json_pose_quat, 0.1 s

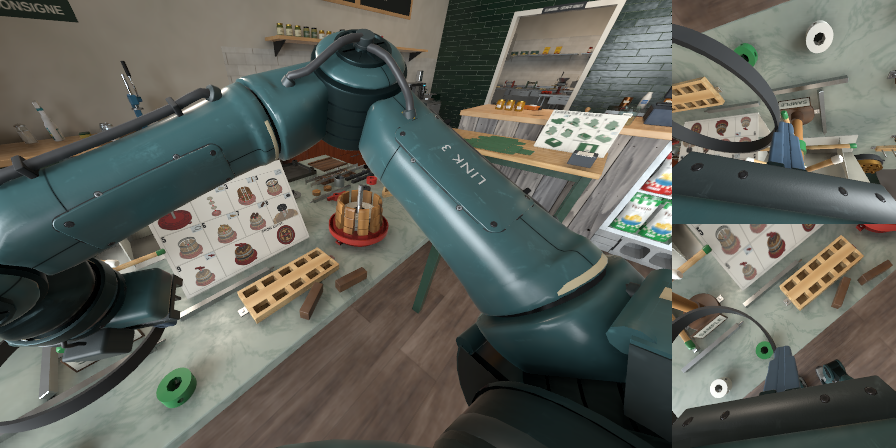R 380 64 248, 42 -16 -89, -28 -96 4, 0. L 429 253 247, 43 -10 -90, 26 97 2, 0. Base. Camera 106 -45 528, 71 -42 -57, -51 -86 0
{"right": {"position": [0.380, 0.064, 0.248], "rotation": [0.052, 0.963, -0.134, 0.227], "gripper": 0.000}, "left": {"position": [0.429, 0.253, 0.247], "rotation": [0.228, 0.128, 0.965, -0.021], "gripper": 0.000}, "base": [0.000, 0.000, 0.000]}

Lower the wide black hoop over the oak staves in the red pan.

{"right": {"position": [0.381, 0.073, 0.250], "rotation": [0.035, 0.964, -0.130, 0.229]}, "left": {"position": [0.426, 0.245, 0.248], "rotation": [0.227, 0.134, 0.964, -0.034]}, "base": [0.001, -0.004, 0.001]}
